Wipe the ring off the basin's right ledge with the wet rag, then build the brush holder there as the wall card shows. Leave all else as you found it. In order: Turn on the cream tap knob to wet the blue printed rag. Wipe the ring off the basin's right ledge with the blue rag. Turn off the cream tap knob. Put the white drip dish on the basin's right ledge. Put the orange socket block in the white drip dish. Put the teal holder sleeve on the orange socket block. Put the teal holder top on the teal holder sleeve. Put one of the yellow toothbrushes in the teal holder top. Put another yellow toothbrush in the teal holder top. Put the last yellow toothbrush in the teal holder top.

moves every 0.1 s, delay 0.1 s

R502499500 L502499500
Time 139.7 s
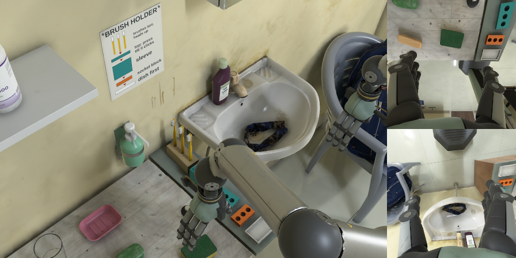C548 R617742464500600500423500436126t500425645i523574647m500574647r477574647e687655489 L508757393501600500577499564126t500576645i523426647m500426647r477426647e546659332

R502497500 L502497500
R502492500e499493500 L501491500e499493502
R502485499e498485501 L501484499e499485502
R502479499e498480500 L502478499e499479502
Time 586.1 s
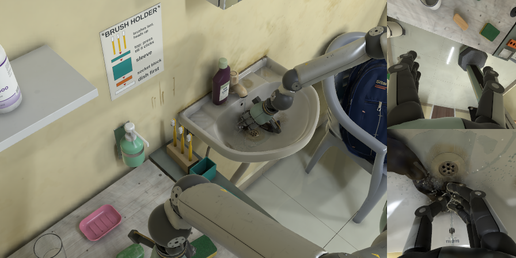C548 R553809533465587535430501429000t500492645i523501645m500509649r477497645e642704521 L488726343501600501551499586126t500576645i523426647m500426647r477426647e544628297

hold
hold
hold
hold
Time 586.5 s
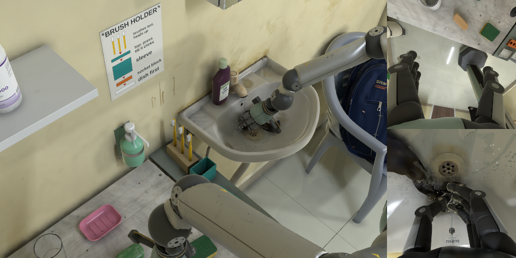C548 R553809533465587535430501429000t500492645i523501645m500509649r477497645e642704521 L488726343501600501551499586126t500576645i523426647m500426647r477426647e544628297

R505493499499500499500
R509486499497500498500
R514479500494500497500
R517474499492499495500
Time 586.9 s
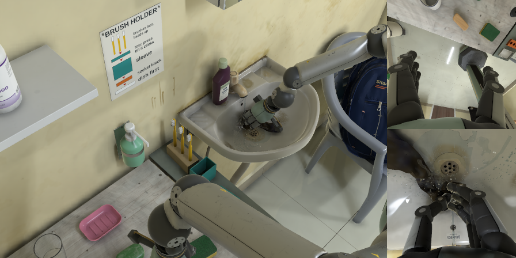C548 R555807533466588533430500429000t500492645i523501645m500509649r477497645e643702522 L488726343501600501551499586126t500576645i523426647m500426647r477426647e544628297

R518471502492499494500m500489496
R517468505491500494500t500509496i500499500r500499500e509479505
R516468508490500494500t500510495i500499499m500488495
R514467510491499494500t500511495i500498499m500487495r500498499
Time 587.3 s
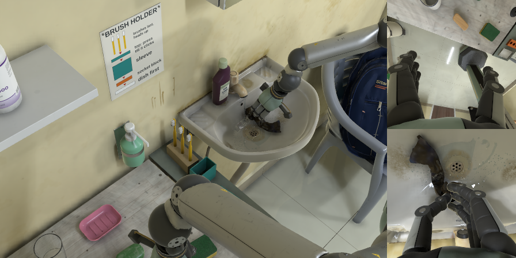C548 R562795534473594522430497428000t500492645i523501645m500509649r477497645e649694524 L488726343501600501551499586126t500576645i523426647m500426647r477426647e544628297

R512468513491499494500t500512494i500497499m500486494r500498499
R510468514491499494500t500514493r500497498
R508475511493499495500t500512495i500499500r500499500
R505484507496500497500t500510495m500487495
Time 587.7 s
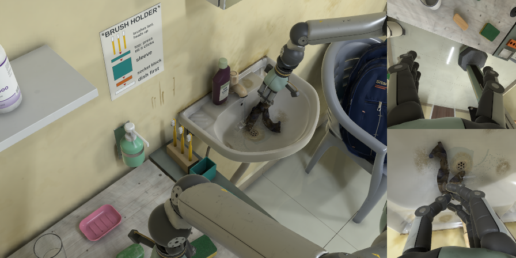C548 R568781539481598508431493428000t500492645i523499645m500509649r477495644e651688525 L488726343501600501551499586126t500576645i523426647m500426647r477426647e544628298

R503491504498500498500t500509496i500501500m500487495r500502501
R502495501499500499500t500506497i500502501m500489496r500502501
hold
R501499500
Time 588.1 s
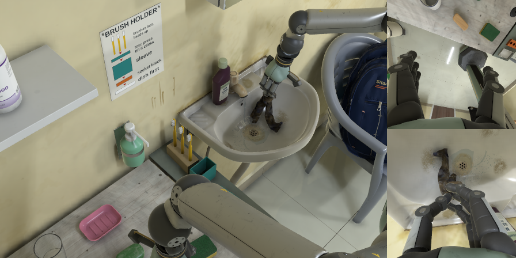C548 R569777541484599504431492428000t500492645i523499645m500509649r477496645e650686525 L488726343501600501551499586126t500576645i523426647m500426647r477426647e544628297

R501499500
hold
hold
hold
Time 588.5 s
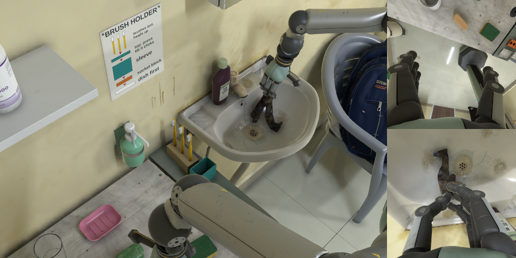C548 R569776541484599504431492428000t500492645i523500645m500509649r477496645e650686525 L488726343501600501551499586126t500576645i523426647m500426647r477426647e544628297

hold
R502499499
hold
hold
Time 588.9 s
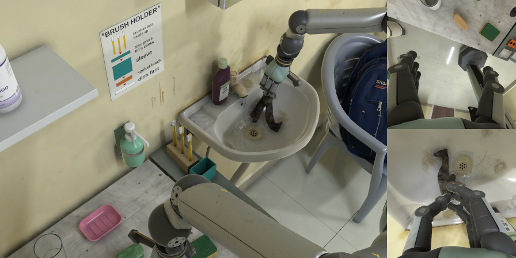C548 R569776541484599504431492428000t500492645i523500645m500509649r477496645e650686525 L488726343501600501551499586126t500576645i523426647m500426647r477426647e544628297

hold
hold
hold
hold
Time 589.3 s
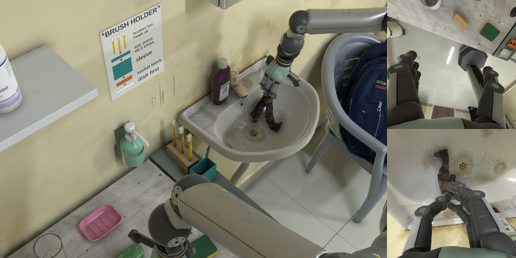C548 R569776541484599504431492428000t500492645i523500645m500509649r477496645e650686525 L488726343501600501551499586126t500576645i523426647m500426647r477426647e544628297

hold
hold
hold
hold
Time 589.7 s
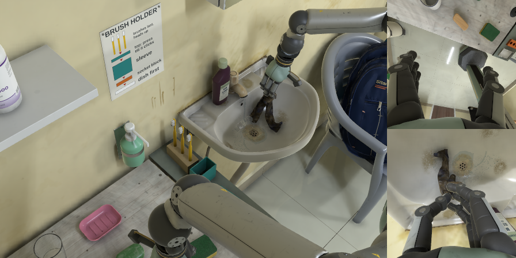C548 R569776541484599504431492428000t500492645i523500645m500509649r477496645e650686525 L488726343501600501551499586126t500576645i523426647m500426647r477426647e544628297

hold
hold
hold
hold
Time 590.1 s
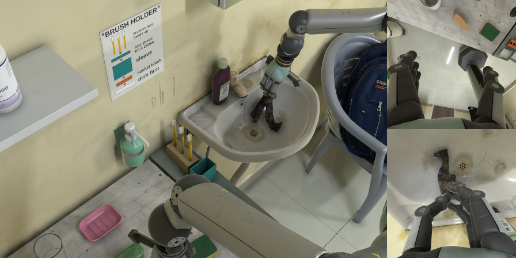C548 R569776541484599504431492428000t500492645i523500645m500509649r477496645e650686525 L488726343501600501551499586126t500576645i523426647m500426647r477426647e544628297

hold
hold
hold
hold
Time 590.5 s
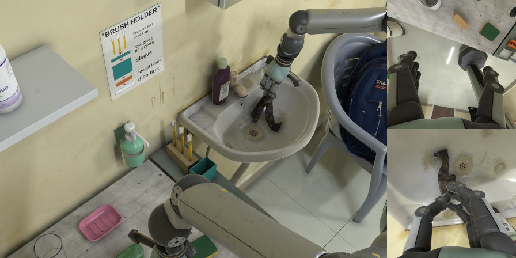C548 R569776541484599504431492428000t500492645i523500645m500509649r477496645e650686525 L488726343501600501551499586126t500576645i523426647m500426647r477426647e544628297

hold
hold
hold
hold
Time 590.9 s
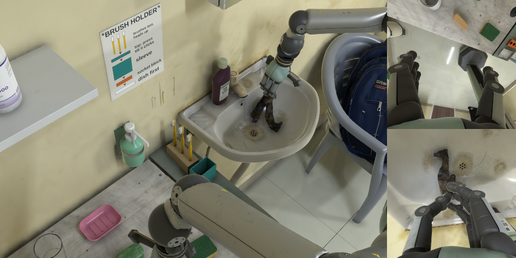C548 R569776541484599504431492428000t500492645i523500645m500509649r477496645e650686525 L488726343501600501551499586126t500576645i523426647m500426647r477426647e544628297

hold
hold
hold
hold
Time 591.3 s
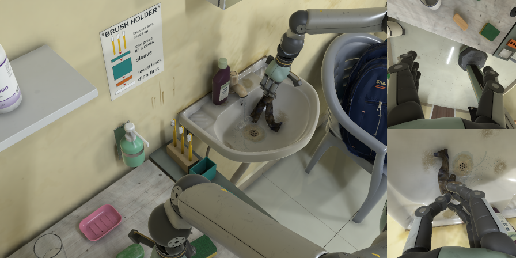C548 R569776541484599504431492428000t500492645i523500645m500509649r477496645e650686525 L488726343501600501551499586126t500576645i523426647m500426647r477426647e544628297

hold
hold
hold
hold
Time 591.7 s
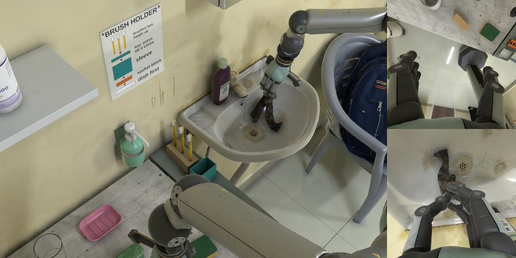C548 R569776541484599504431492428000t500492645i523500645m500509649r477496645e650686525 L488726343501600501551499586126t500576645i523426647m500426647r477426647e544628297

R498499505499500500500
R494498511498500500500
R487497521497500500500
R482497530497499500500
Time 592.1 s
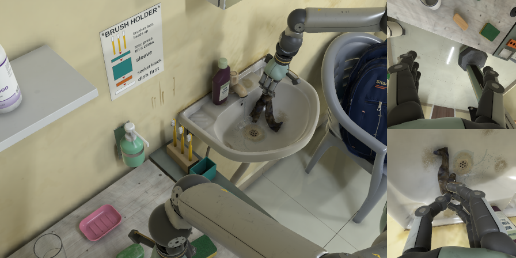C548 R568776543484599502431491429000t500492645i523500645m500509649r477496645e648686525 L488726343501600501551499586126t500576645i523426647m500426647r477426647e544628297

R480497533496499500500e454497489
R481498532496500500500e447493483
R483499529497500501500t500508497m500488496e445496479
R488504525498500501500t500507497m500489496e443509473
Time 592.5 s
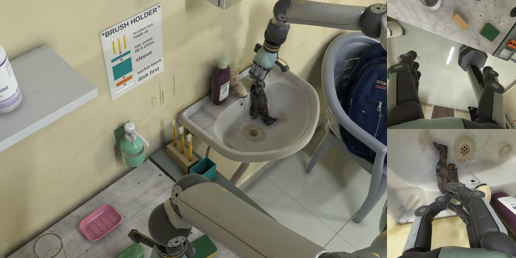C548 R559776557485599495431486429000t500492645i523500645m500509649r477496645e630684520 L488726343501600500551499586126t500576645i523426647m500426647r477426647e544628297

R492507518e453517473
R496508510e472516481
R501507504
R503503501
